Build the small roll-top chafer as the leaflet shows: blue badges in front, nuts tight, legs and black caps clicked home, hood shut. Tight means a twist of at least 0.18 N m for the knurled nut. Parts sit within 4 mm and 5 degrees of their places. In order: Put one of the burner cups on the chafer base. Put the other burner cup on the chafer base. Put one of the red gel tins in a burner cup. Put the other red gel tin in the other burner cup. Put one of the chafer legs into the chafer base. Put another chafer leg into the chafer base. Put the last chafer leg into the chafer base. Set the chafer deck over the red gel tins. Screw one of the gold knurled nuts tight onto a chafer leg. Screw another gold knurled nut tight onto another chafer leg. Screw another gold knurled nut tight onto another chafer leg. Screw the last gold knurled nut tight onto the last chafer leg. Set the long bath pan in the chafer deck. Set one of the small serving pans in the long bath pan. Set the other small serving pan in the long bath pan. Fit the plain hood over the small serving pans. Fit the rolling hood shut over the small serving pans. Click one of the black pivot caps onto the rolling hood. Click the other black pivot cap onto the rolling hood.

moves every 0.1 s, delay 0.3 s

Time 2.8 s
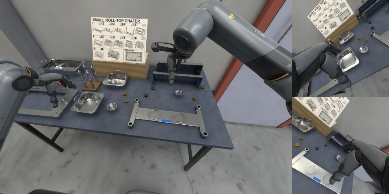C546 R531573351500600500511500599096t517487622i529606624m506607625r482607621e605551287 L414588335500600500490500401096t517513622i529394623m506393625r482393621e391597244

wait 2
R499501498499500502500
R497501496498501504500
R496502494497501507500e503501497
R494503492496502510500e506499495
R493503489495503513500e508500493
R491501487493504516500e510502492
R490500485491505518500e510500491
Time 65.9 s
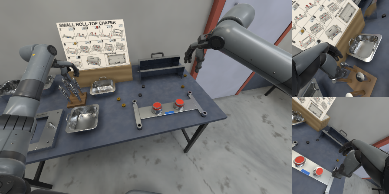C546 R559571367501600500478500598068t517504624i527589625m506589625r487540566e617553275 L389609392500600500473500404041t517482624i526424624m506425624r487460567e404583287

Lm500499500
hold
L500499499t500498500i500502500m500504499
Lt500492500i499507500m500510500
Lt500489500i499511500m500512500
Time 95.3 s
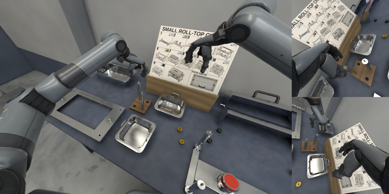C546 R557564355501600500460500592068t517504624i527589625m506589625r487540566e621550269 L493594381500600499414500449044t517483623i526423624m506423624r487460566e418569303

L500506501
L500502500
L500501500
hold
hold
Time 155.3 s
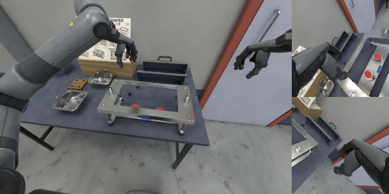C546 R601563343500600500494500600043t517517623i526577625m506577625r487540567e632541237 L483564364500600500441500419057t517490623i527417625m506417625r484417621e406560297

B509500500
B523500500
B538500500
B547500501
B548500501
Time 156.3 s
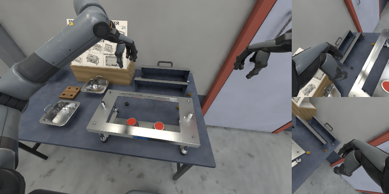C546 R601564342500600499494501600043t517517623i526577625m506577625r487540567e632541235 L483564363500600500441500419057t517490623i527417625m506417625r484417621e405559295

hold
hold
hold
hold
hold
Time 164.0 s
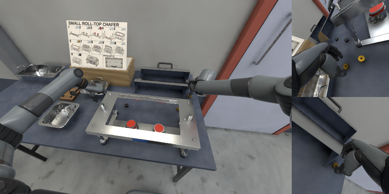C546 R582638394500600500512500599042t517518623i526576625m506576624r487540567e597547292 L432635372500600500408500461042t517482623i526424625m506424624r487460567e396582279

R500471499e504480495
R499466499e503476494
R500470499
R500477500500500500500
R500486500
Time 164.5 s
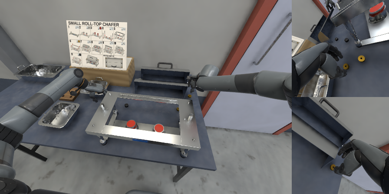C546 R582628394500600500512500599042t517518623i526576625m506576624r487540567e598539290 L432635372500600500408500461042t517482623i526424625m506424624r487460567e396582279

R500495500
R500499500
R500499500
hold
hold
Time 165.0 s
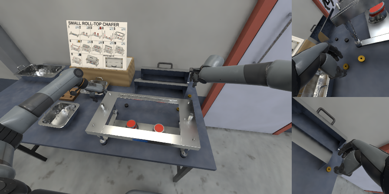C546 R582619394500600500512500599042t517518623i526576625m506576624r487540567e599535289 L432635372500600500408500461042t517482623i526424625m506424624r487460567e396582279

R502513499
R504527498
R505535497
R505535497i500499500
R504533497e497518504
R504529498e496517504
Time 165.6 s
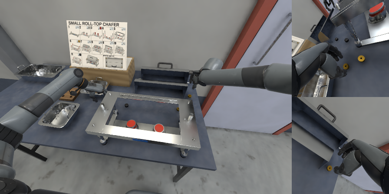C546 R583627394500600500512500599042t517518623i526576625m506576624r487540567e599541290 L432635372500600500408500461042t517482623i526424625m506424624r487460567e397582279

R501525499t500501500m500499500e497518503
R501523500t500502500i500499500e495516504
R500521500t500504500i500497500m500498500
R500518500t500501500i500499500m500499500
R500514499
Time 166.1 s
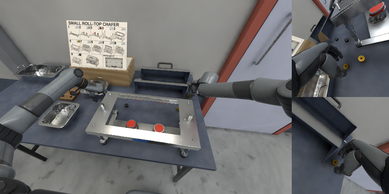C546 R585643393500600500512500599041t517518623i526575625m506575624r487540567e597550292 L432635372500600500408500461042t517482623i526424625m506424624r487460567e396582279

R501509499
R501510499i500501500
Ri500501500
Rt500499501
hold
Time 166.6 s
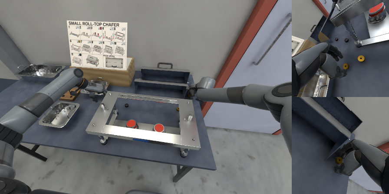C545 R585649393500600500512500599037t517520623i526574625m506574624r487540567e596554293 L432635373500600501408500461042t517482623i526424625m506424624r487460567e397582279

R501508500
R501498500
R501486500
R500475501
R499472499
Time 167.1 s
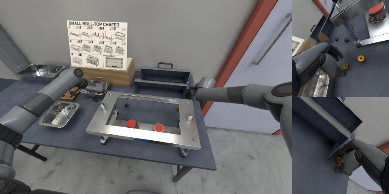C546 R585648393500600499512501599038t517520624i526574625m506574624r487540567e596553292 L432635372500600500408500461042t517482623i526424625m506424624r487460567e397582279

R500482498e502485498
R500493500
hold
hold
hold
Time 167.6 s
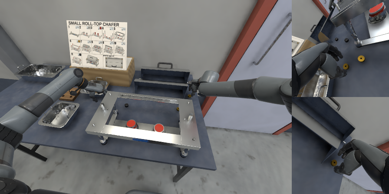C546 R585638393500600500512500599039t517519624i526574625m506574624r487540567e599546291 L432634372500600500408500461042t517482623i526424625m506424624r487460567e397582279

hold
R500508500t500499500i500501500m500501500
R500517502t500500499
R499520502
R499518501t500501500i500499500m500499500
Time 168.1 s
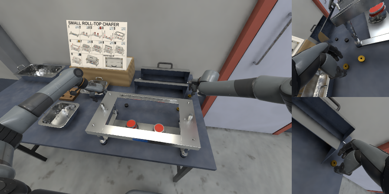C546 R585639393500600500512500599039t517519624i526575625m506574624r487540567e598547291 L432634372500600500408500461042t517482623i526424625m506424624r487460567e396582279

R500516499m500499500
R500513499
R501509500
R500509500
R500510500
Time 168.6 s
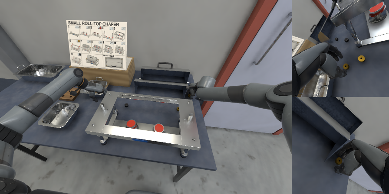C546 R585648393500600500512500599039t517518624i526574625m506574624r487540567e596554292 L432634372500600500408500461042t517482623i526424625m506424624r487460567e396582279

hold
Rt501501500
hold
R501509500t501502500i500499500m500499500
R501504500t501506499i500497499m500498499r500500499
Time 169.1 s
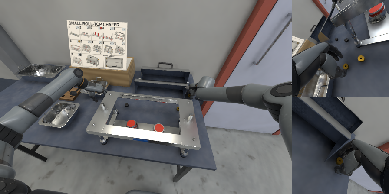C545 R585648394499600500512500599039t516519623i526574625m506574624r487540567e596554293 L432634373500600501408500461042t517482623i526424625m506424624r487460567e397582279

R501499500t501512498i500494499m500495499r500500497
R501498500t502516497i499492498m500493498
Rt501513498i499493499m500494499r500500497
Rt501509498i500494499m500495499r500500497
Ri499493500m500496500r500500497
Rt501507499i499492499m500496500r500500497
Rt501508498i499491498m500496499r500500497
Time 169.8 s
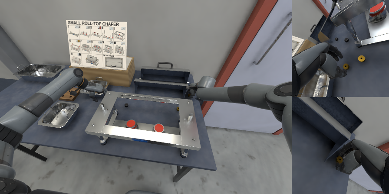C546 R585648393500600500512500599019t517532622i525568624m506567623r487541563e596553292 L432634372500600500408500461042t517482623i526424625m506424624r487460567e396582278

Rt501510498i499491498m500495499
Rt501511497r500501498
R500493500t501509498i499493499m500498500r500501498 L500495500
R500481500t501507499i500494499m500499500e503483498 L500486500
R500467500r500501499e505475497
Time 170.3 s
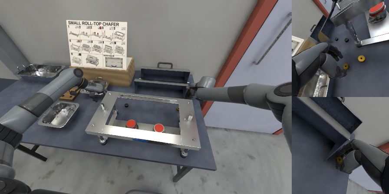C546 R585648393500600500512500599018t517531622i525567624m506564623r487541559e596553292 L432634372500600500408500461042t517482623i526424625m506424624r487460567e396582278

R499458499t502508498m500498499e507471494 L501504499
R499454499r500501499e506470494 L501513499
R499452500e506470491 L500509500
R500453500t502510497i499493498e505473491
R500452499t502511497i499492498m500497499e504475491
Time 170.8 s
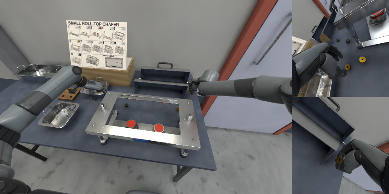C546 R585633393500600500512500599018t517531623i525567625m506564624r487542557e599541290 L432633372500600500408500461042t517482623i526424625m506424624r487460567e396582279

R499457499t502512496i499491497e502479492 L500500499
R500465499t502513496i499490497m500495499
R500476500t501511497i499491498m500496499
R500488500t501508498i499492498m500498499
hold
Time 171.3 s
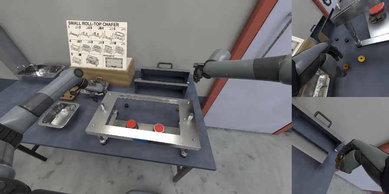C546 R585608393500600500512500599017t517531623i525567625m506564623r486543556e602528285 L432635372500600500408500461042t517482623i526424625m506424624r487460567e396582279

R500499500
Rt502509498m500498500
hold
hold
L500508502i500501500
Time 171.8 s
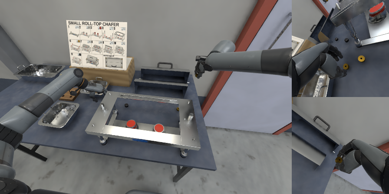C546 R585603393500600500512500599018t517531623i525566625m506564623r486543556e602527284 L432635372500600500408500461042t517482623i526424625m506424624r487460567e396582278

L500516503
L501518502t500496500i500502500m500502500r500500499
L501517501t500499500r500501500
L500516500t500496500i500502500r500500499
L500514499t500501500i500501500r500500501
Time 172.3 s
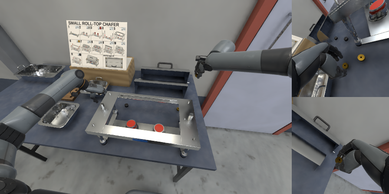C546 R585603393500600500512500599018t517531623i525566625m506563624r486543556e602527284 L432639373500600500408500461041t517482623i526425625m506424624r487460567e398584280

L500509499t500501500i500499500
L500506500i500499500
hold
hold
hold
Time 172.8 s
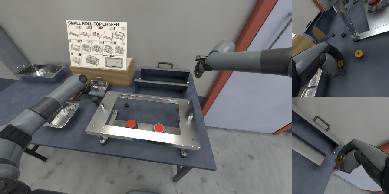C546 R585603393500600500512500599018t517531623i525566625m506563624r486543556e602527284 L432646373500600500408500461038t517481623i526426625m506426624r487460567e400586280

L500499500t500498500i500501500m500501500
L500497500t500496500m500502500r500500499
Lt501491499i500504500m500504499r500500497
Lt501486497i499507499m500507498
Lt500500501i500501500m500501500r500500501
Lt499499501i500504500m500505501
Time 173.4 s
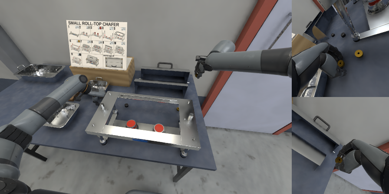C546 R585603393500600500512500599018t517531623i525566625m506563624r486543556e602527284 L432646373500600500408500461036t517479623i526427624m506427624r487460567e400586280

Lt499495501i499509500m500509501
Lt500497499i500502500m500501500r500499500
Lt501491497i500504499m500502498r500500497
Lt502485495i500505498m500504497
Li499507498m500506498r500500497
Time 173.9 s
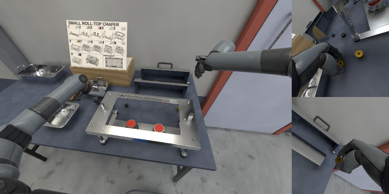C546 R585603393500600500512500599018t517531623i525566625m506563624r486543556e602527284 L432646373500600500408500461019t516471624i525435625m506436625r487460567e400586280

Lt501488497r500500497
Lt501489497m500506498r500500497
Lr500500497
Lr500500497
hold
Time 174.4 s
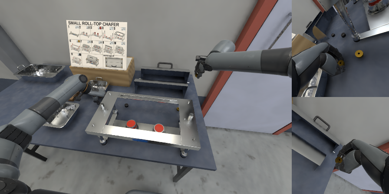C546 R585603393500600500512500599018t517531623i525566625m506563624r486543556e602527284 L432646373500600500408500461017t517468622i525434624m506435624r487460562e400586280

R499499498500499500500 L500497500i499507498r500499497
R496497491501493500500 L500485500
R492495483501486500500 L500470500
R490494478500483500500 L500457499r500499499
R489493477500482500500t502510497m500497499 L501450499499500500500
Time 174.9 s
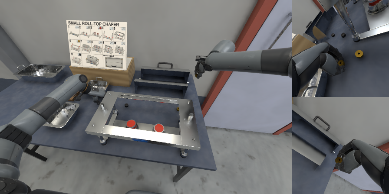C546 R584603392500600500510500599018t517531623i525566625m506563624r486543556e604526282 L432645373500600500408500461017t517468623i525434624m506435624r487459558e399585279

R489493478500482500500t502512497i499492498e512494485 L502449498499495500500e488479497
R489494479500482500500t502514496i499491498m500496498e510494486 L505453496500490500500
R489494478500482500500 L508461494500486499500
R489494478499483500500i499490497 L509472492500483499500
R490494478499483500500 L510478492500482500500
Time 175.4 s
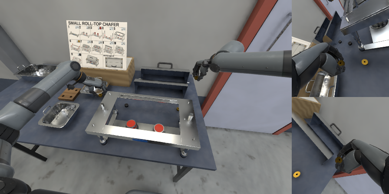C546 R579600381500600501477499597017t517531623i525566625m506563624r486543556e611524274 L433620373500600500410500456017t517468623i525434624m506435624r486458556e393576278

R490494478500482500500 L511483493500482500500
R489495479500482500500 L511485493500482499500
R489495479499482500500 L510487492500482499500
R489494478499482500500 L509488492500482500500
R490494478499483500500 L510489492500482500500
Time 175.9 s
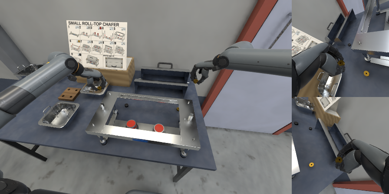C546 R573597369500600501446499584017t517531623i525566625m506563623r486543556e617525267 L438606369500600500429500430017t517468623i525434624m506435624r486458556e387570271

R490494478500483500500 L510489492500482500500
R490495478500482500500e503499494 L511489492500482500500
R489495479499482500500 L511489492500482500500
R489494479499482500500 L510489493501482500500
R490495478499483500500 L510489493500482500500
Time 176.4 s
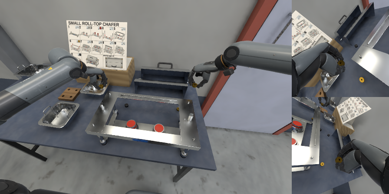C546 R568594358500600501423500564017t517531623i525566625m506563623r486543556e620526263 L443600365500600500455500411017t517468623i525434624m506435624r486458556e385567268

R490495478499483500500 L511489492500482500500
R490496479499482500500 L510489492500482500500
R490498480500483500500 L510489492500483500500
R492509485500488500500 L511489493500483500500
R496518491499493500500t502511497i499491498m500498500 L511489493500482500500e509500516
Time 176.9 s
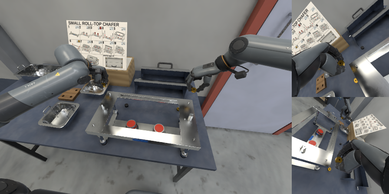C546 R562591346500600501406500534017t517531623i525566625m506563623r486543556e621527261 L449594361500600500488500401017t517468623i525434624m506435624r486458556e386567270

R498514497t501510497i499492498 L511490492500482500500e510499517
R499507499500499500500t501509497 L510494493500483500500e512502517
Rm500498499 L508505494500487500500e510506512
L505514496500492500500e505506505
L501513498
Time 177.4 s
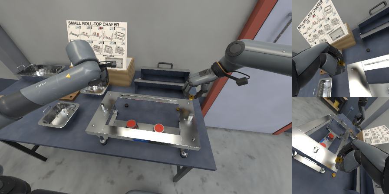C546 R558596339500600500401500515017t517531623i525567625m506563624r486543556e622529261 L455588356500600500526500403017t517468623i525434624m506435624r486458556e392568280

L500506499499499500500t500489497i499508498r500499500
hold
hold
hold
L500507499
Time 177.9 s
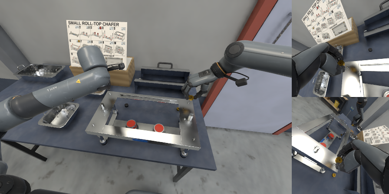C546 R558596339500600501401500515017t517531623i525566625m506563624r486543556e622529261 L457593355500600500536500407017t517469623i525434624m506435624r486457556e393570281

R500500500 L500515498
L500517498
L500514499
L500511499
L500507499
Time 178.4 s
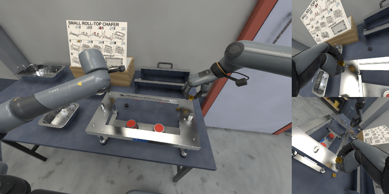C546 R558596339500600501401500515017t517531623i525566625m506563624r486543556e622529261 L457597354500600499536499407017t516469623i525435624m506435624r486457556e393572280

L500504500
L500504500500500500500
hold
hold
hold
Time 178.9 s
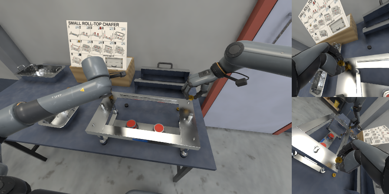C546 R558596339500600501401500515017t517531623i525566625m506563624r486543556e622529262 L457600354500600500536500407017t516469623i525435624m506435623r486457556e393573279

hold
L500502500
Rt503509498 L500501500
Lt503488497m500505499
L500500499
L499500500
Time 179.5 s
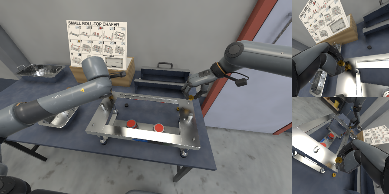C546 R558596339500600501401500515017t517531623i525566625m506563624r486543556e622529261 L457600354500600500536500407017t516469623i525435624m506435623r486457556e393573279

L499500500
L499498501
L500499502
L501501501
hold
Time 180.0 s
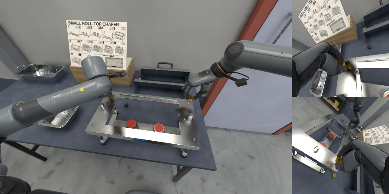C546 R558596339500600501401500515018t518531623i525566625m506563624r486543556e622529261 L456600354500600500536500407017t517469623i525435624m506435624r486457556e393572279

Rt500509498 L500501499
L500502499
hold
hold
L500501499
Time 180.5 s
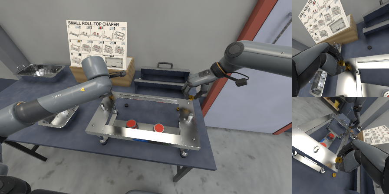C546 R558596339500600501401500515018t517531623i525566625m506563624r486543556e622529261 L456600355500600500536500407017t517469623i525435624m506435624r486457556e393573279

L502499499
L502500499
L501500498t500489497
L501499497
L500499499
